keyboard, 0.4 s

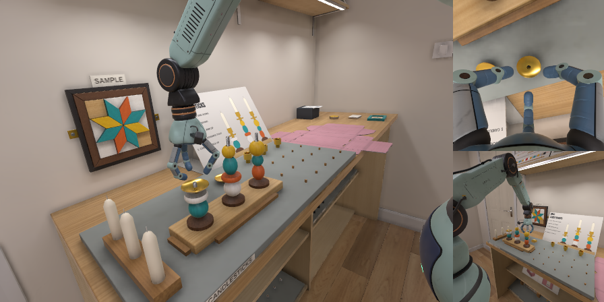R -111 233 549, 0 100 0, -100 0 6, 54, tips 0 -35 137, 30 17 136, -30 17 137. Base. Camera 1109, -3 31 95, 100 9 0

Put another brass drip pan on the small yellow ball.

> r2 x4 thumb 0 2 0 index -2 -2 -1 middle 2 -1 -1
